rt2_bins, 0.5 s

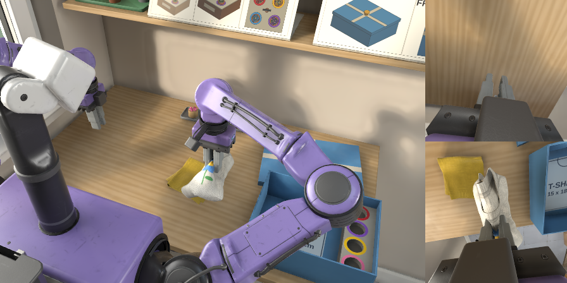R 411 -151 175, 0 0 -100, 0 -100 0, 14. L 512 283 112, 0 -9 -100, -100 -1 0, 16. Base. Camera -247 -410 841, 71 28 -64, 38 -93 1

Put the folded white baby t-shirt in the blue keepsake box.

0 129 50 129 128 128 129 228 128 128 128 128 128 128 212 128 128 128
